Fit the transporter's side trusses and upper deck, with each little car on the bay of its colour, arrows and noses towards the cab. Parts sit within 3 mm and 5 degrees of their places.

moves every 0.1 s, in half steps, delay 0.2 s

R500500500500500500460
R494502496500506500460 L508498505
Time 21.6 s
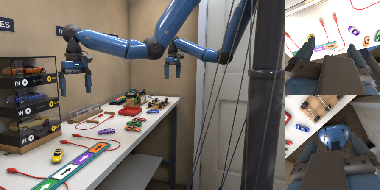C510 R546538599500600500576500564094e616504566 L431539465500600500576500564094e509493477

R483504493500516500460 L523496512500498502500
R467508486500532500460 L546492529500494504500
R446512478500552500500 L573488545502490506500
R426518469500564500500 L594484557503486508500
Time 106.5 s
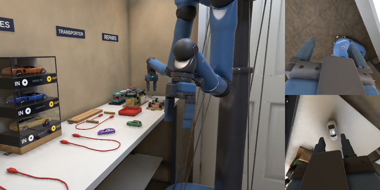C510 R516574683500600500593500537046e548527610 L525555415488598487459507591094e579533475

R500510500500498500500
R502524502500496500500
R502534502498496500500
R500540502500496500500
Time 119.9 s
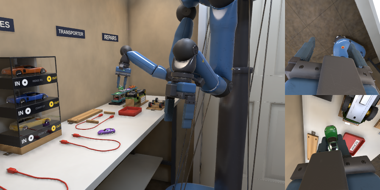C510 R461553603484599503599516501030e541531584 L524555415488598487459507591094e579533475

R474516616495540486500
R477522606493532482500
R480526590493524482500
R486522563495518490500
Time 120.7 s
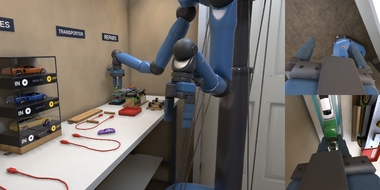C510 R454559637500600500593500464030e522521600 L524554415488598487459507591094e579533475

hold
R498502500
R500512500
R500524500
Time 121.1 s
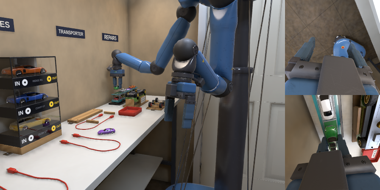C510 R454560637500600500593500464030e522521600 L524555415488598487459507591094e579533475

R500528500
R500528500
R500522500
R500512498
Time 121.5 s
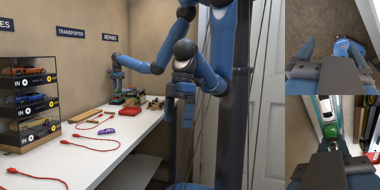C510 R453565637500600500593500464030e523521600 L524555415488598487459507591094e579533475

R500504500
hold
hold
R500502500500500500516
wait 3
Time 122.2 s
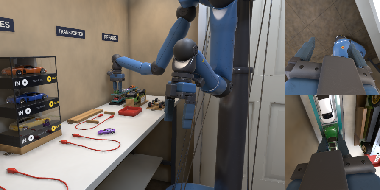C510 R453567637500600500593500464030e523522600 L525555415488598487459507591094e579533475

hold
hold
R502498500
hold
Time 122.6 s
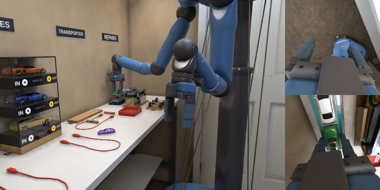C510 R453567637500600500593500464046e523522600 L524555415488598487459507591094e579533475

hold
hold
R500484500
R500466498
R499456486500496500500
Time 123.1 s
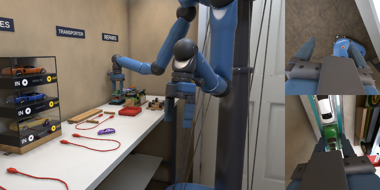C510 R454567637500600500593500464046e523522600 L524555415488598487459507591094e579533475

R500454470500488500500
R500470444502478502500
R500488416502466504500
R500498394502456506500
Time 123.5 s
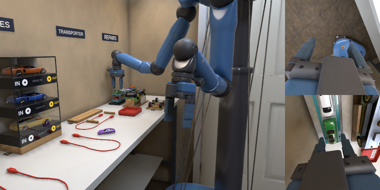C510 R453559634500600500595500468046e522522599 L524554415488598487459507591094e579533475

R500500382503450508500
R501500376502446506500
R501500376502444504500
R501502376502446504500
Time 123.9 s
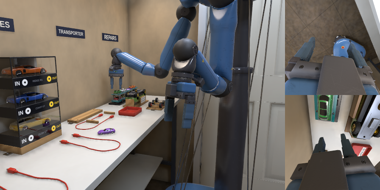C510 R453557608494600502600506504046e530527586 L524555415488598487459507591094e579533475

R501502376500446502500
R501504376500446498500
R501510376500446496500
R503516375501446492500
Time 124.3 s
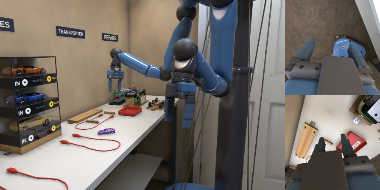C510 R454557584491600501591507540046e533529580 L524555415488598487459507591094e579533475

R503518375501446490500
R503522375501444492500
R503528377500444494500
R501530376500446496500
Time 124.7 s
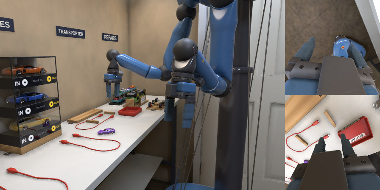C510 R455560557497600500567502574046e531528572 L525555415488598487459507591094e579533475

R501530376500446498500
R501528376498446500500
R501524376498446500500
R499520376498446500500
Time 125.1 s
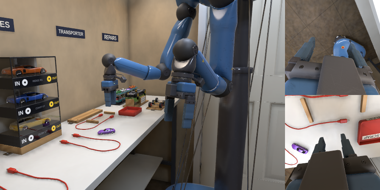C510 R456567529500600501531499595046e527524562 L524555415488598487459507591094e579533475

R499518378498446500500
R500514388498452500500
R499510402498462500500
R499506430498474500500
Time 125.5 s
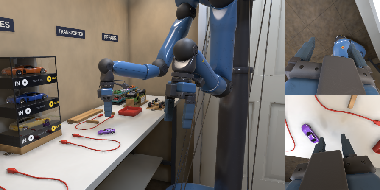C510 R456572502500600501490500599046e521518549 L524555415488598487459507591094e579533475

R499502458498484500500
R499500482500492500500
hold
hold
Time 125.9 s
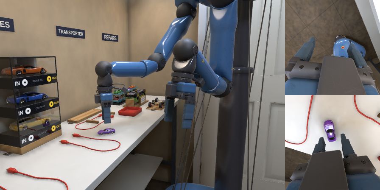C510 R456574485500600500467500595046e516509538 L524555415488598487459507591094e579533475

hold
R500512498
R500524498
R498534498
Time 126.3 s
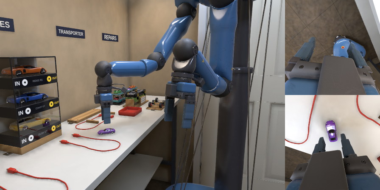C510 R456574485500600500467500594046e516509538 L524555415488598487459507591094e579533475

R498538498
R500534500
R500526500
R500518500
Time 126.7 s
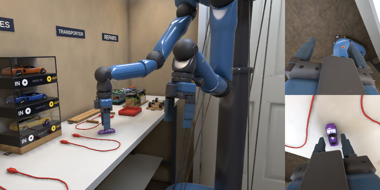C510 R456581485501600501467500594046e515508537 L524555415488598487459507591094e579533475

R500510500
hold
hold
R500500502500500500478
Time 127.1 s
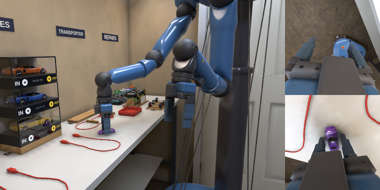C510 R456585485500600500467500594046e514506536 L524555415488598487459507591094e579533475

hold
hold
R502500500
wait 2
R500500500
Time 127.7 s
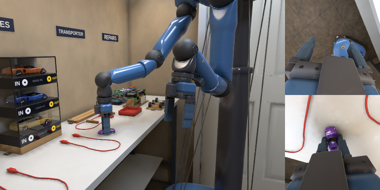C510 R456586485500600500467500594031e514507536 L524555415488598487459507591094e579533475

R500500500500500500492
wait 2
R500484500
R500464502
R501436512498504500500
R502412528500508500500
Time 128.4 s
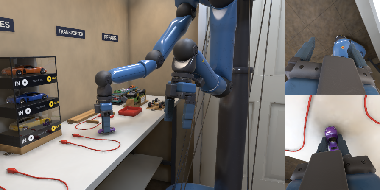C510 R456583485500600500467500594031e514507536 L524555415488598487459507591094e579533475

R504400558500514500500
R506402586500522500500
R508420610498532502500
R507440622496538506500
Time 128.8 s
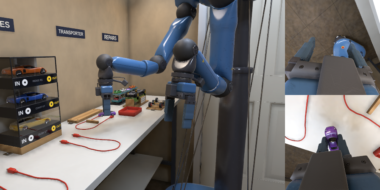C510 R457561496499600499477501597031e520516546 L524555415488598487459507591094e579533475

R507468626495542508500
R507490624493544511500
R505498626495546510500
R505500628497546508500
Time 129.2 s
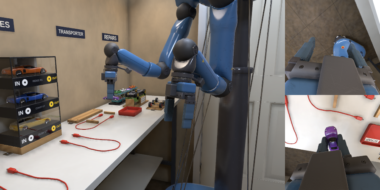C510 R458553520494600496504505600031e526523557 L524555415488598487459507591094e579533475

R507500628496546506500
R507500626496546504500
R507502626498544504500
R507502628500544504500
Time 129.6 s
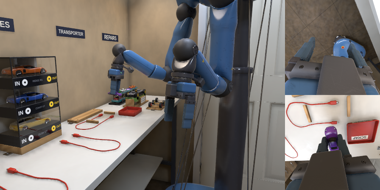C510 R460553547486599495537510593031e536529570 L524555415488598487459507591094e579533475

R507500628500546502500
R507500630500546500500
R507502630500546500500
R507500630500546500500
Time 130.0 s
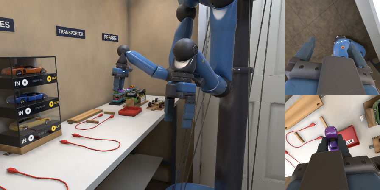C510 R461553575483599499565512575031e542531577 L525555415488598487459507591094e579533475

R509500630500546500500
R509500630500546498500
R509500630500546498500
R509500628500544496500
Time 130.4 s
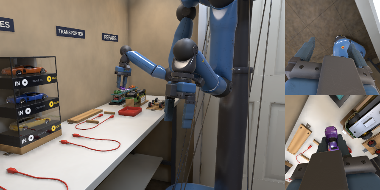C510 R463553603484599503586513549031e543531583 L524555415488598487459507591094e579533475

R509500628498546496500
R509500628496546494500
R511504630495546492500
R513506627493544490500
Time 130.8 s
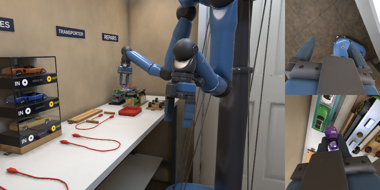C510 R465553631488599505598511516031e537529591 L524555415488598487459507591094e579533475

R513512625491544489500
R511518624491542489500
R510522616495534492500
R509520602500528496500
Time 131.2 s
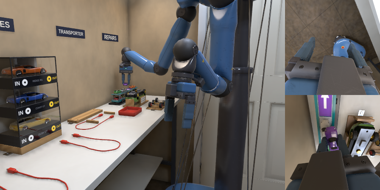C510 R468555658498600501598503483031e529522606 L524555415488598487459507591094e579533475

R505514574502520500500
R503506544502512502500
R501502520
R500500506
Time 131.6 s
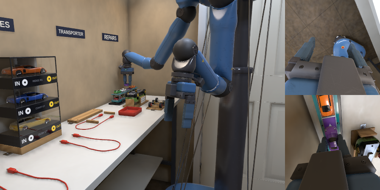C510 R469559678500600500593500464031e524514620 L524554415488598487459507591094e579533475

hold
hold
R500512500
R500524500
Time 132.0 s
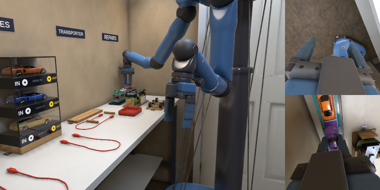C510 R469559678500600500593500464031e523513620 L524555415488598487459507591094e579533475

R500530500
R500528500
R500522500
R500512500
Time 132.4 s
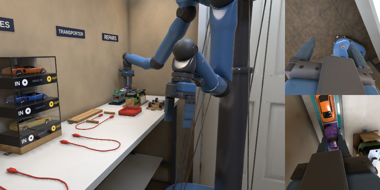C510 R469565678500600500593500464031e524514620 L524555415488598487459507591094e579533475

R500504500
hold
hold
R500502500500500500515
hold
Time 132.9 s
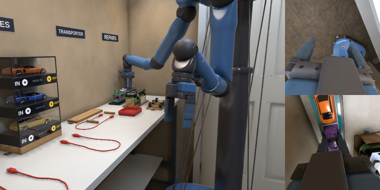C510 R469567678500600500593500464031e524514620 L525555415488598487459507591094e579533475

hold
hold
hold
hold
hold
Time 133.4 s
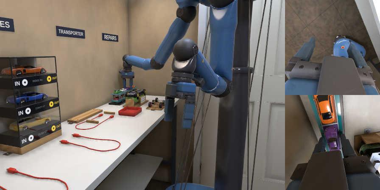C510 R469567678500600500593500464046e524514620 L524555415488598487459507591094e579533475

hold
R500480500
R504458500
R518432495502500502500
R537420485504500504500
R568438475511500507500
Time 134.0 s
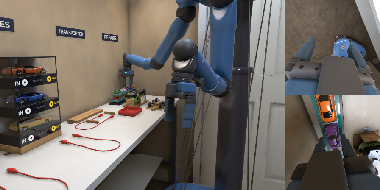C510 R470563678500600500593500464046e524514620 L524554415488598487459507591094e579533475

R596466467517500511534
R608486462517500511500
R604496463513500507500
R578500470508500505500
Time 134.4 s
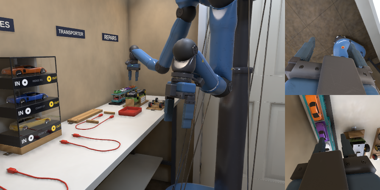C510 R483550674494599509593509464046e534522612 L524555415488598487459507591094e579533475

R547502483
R522502492502500500500
hold
hold
